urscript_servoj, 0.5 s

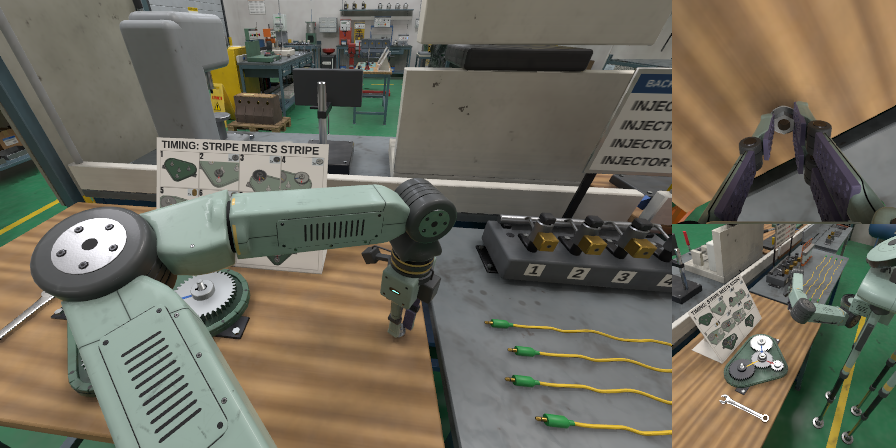R joints -64 109 78 127 67 88 -127, 588 -21 35, 0 0 -100, 89 -45 0, 18. Torso joints 587. Base. Camera 242 19 485, 80 18 -57, 22 -98 0
servoj([-1.1250, 1.9101, 1.3591, 2.2201, 1.1759, 1.5279, -2.2222])
rq_move(216)
set_torso([0.587])
set_base([0.000, 0.000, 0.0000])

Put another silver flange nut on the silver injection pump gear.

servoj([-1.3460, 1.8722, 1.2432, 2.1712, 1.1393, 1.6523, -2.2912])
rq_move(226)
